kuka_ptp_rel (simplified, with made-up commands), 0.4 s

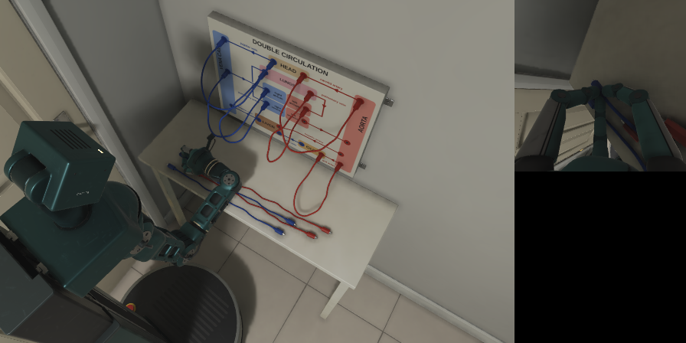R joints -4 9 94 92 -85 102, 432 250 41, 1 80 -60, 1 -60 -80, 6, tips 0 -10 150, 11 6 151, -10 6 151. Torso joints 515. Base. Camera 29 -455 1262, 37 33 -87, 64 -76 -2

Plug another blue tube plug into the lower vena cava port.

PTP_REL {A1 -10.70, A2 -5.46, A3 20.05, A4 -22.13, A5 10.16, A6 6.08}
GRIP(0.0)
SET_index({index_x -0.4, index_y -1.2, index_z -0.4})
SET_middle({middle_x 0.4, middle_y -1.2, middle_z -0.4})
